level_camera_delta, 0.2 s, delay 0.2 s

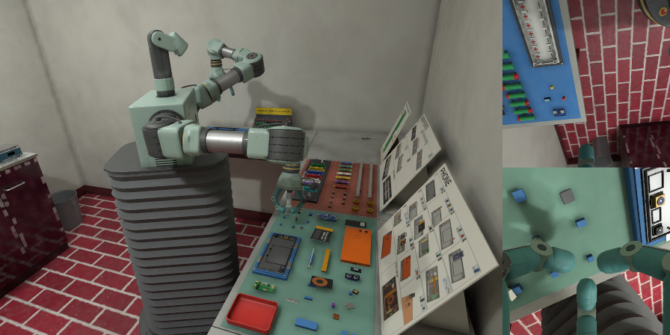R 91 603 911, -12 96 -26, -91 -21 -36, 22, tips 0 -19 133, 16 10 132, -16 10 132. L -190 328 1657, 0 100 0, 4 0 -100, 142, tips 0 82 147, 71 -41 147, -71 -41 147. Base. Camera 1450, -3 42 91, 100 6 0

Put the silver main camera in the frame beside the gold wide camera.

R512506593473525500501i500500500m500500500 L500500500500500500500 B500500500
